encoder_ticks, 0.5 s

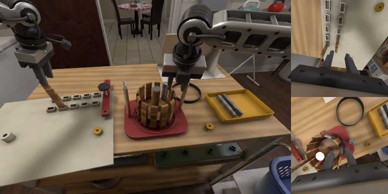R joints 99 27 -91 103 -95 88 77, 463 -67 189, 25 -1 -97, -3 -100 0, 35. L joints 124 58 -126 90 -83 92 127, 457 407 198, -5 22 -97, -98 -20 0, 36. Torso joints 475. Base. Head 5 44. Camera 122 8 462, 71 7 -70, 10 -100 0
3179,2356,1009,3216,963,3047,2927,35,3454,2707,620,3067,1101,3100,3498,36,475,0,0,2048,2110,2550

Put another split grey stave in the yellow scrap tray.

3179,2356,1009,3216,964,3047,2926,35,3392,2723,647,3022,1059,3094,3507,36,476,0,0,2048,2112,2550
